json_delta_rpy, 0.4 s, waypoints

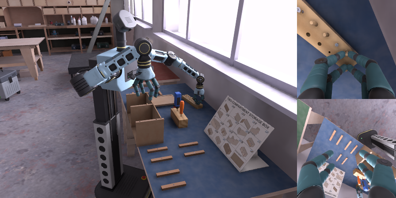R 372 -371 1321, 6 3 -100, -94 34 -4, 60, tips 19 -38 131, 19 38 131, -19 38 131, -19 -39 131. L 500 504 897, 1 0 -100, 100 1 1, 4, tips 19 10 131, 19 -10 131, -19 -5 131, -19 7 130. Base. Camera 718 -1223 1735, -33 84 -43, 93 37 -1

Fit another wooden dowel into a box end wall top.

{"right": {"position": {"x": 0.0, "y": 0.1, "z": 0.0}, "thumb": {"thumb_x": 0.0, "thumb_y": 0.2, "thumb_z": 0.0}, "index": {"index_x": 0.0, "index_y": 0.6, "index_z": -0.8}, "middle": {"middle_x": 0.0, "middle_y": 0.1, "middle_z": -0.3}, "ring": {"ring_x": 0.0, "ring_y": -0.3, "ring_z": 0.1}}, "left": {"position": {"x": 0.9, "y": -5.9, "z": 41.1}, "rotation": {"roll": -0.1, "pitch": 0.1, "yaw": -1.0}, "grip": 0.00, "thumb": {"thumb_x": 0.0, "thumb_y": -3.5, "thumb_z": -1.1}, "index": {"index_x": 0.0, "index_y": 7.1, "index_z": -2.6}, "middle": {"middle_x": 0.0, "middle_y": 5.6, "middle_z": -2.8}, "ring": {"ring_x": 0.0, "ring_y": -5.2, "ring_z": -2.4}}, "base": {"forward": -0.1, "left": 0.0, "turn_left": 0.0}}
